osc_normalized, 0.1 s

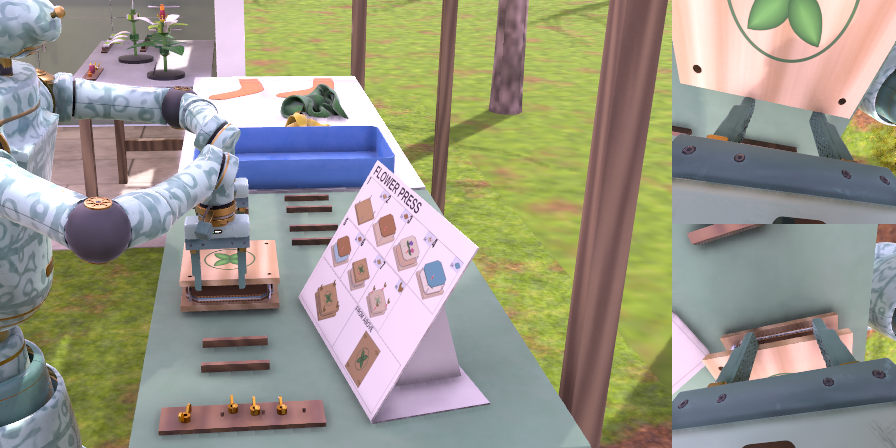R 502 -194 67, 2 0 -100, -100 -1 -2, 66. L 499 6 68, 1 1 -100, -100 -2 -1, 66. Base. Camera 562 -1607 735, 10 93 -37, 100 -10 2

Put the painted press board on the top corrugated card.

[-0.004, 0.004, -0.016, 0.000, 0.000, 0.000, -0.20, 0.001, 0.001, -0.015, 0.000, 0.000, 0.000, -0.20, 0.000, 0.000, 0.000]
